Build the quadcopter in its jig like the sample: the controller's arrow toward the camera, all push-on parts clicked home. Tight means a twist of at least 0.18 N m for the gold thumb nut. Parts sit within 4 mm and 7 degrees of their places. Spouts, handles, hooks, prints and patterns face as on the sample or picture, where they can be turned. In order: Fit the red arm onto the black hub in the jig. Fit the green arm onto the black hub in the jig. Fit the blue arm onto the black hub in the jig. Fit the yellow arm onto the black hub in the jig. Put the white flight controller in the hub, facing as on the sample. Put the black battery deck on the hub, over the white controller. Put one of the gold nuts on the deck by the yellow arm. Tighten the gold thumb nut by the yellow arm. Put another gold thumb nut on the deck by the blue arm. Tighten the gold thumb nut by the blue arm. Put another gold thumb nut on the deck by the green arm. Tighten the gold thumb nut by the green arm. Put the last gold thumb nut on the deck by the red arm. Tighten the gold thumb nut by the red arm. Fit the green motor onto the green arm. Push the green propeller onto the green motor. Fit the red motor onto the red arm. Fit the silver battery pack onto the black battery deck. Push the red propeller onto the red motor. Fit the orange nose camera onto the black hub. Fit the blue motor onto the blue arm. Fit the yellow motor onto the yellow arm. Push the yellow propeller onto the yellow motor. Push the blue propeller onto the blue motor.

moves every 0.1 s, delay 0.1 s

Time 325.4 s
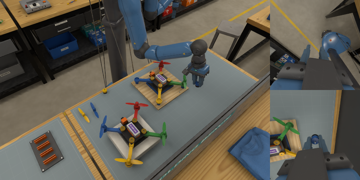C552 R588689411522597487568476431025e511665455 L585705615500600500478500402033e531667561

B502513454
B502515444
B503517437
B503519431
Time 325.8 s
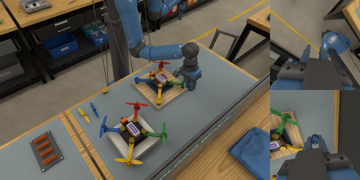C552 R573689403519597484556476421025e503665459 L602705605500600500463500407033e541667560

B503520427
B503520425
B503520426
B503520428
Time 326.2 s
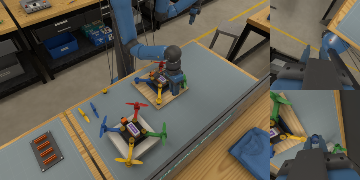C552 R549689396515597480537476410025e493665466 L623705586500600500443500418033e553667556

B503519432
B503517438
B502514447
B502512456
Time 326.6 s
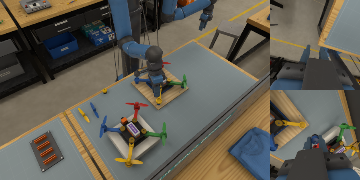C552 R527689395511597477518476405025e487665474 L638705566500600500428500431033e563667551

B501509466
B501506478
B500502490
hold
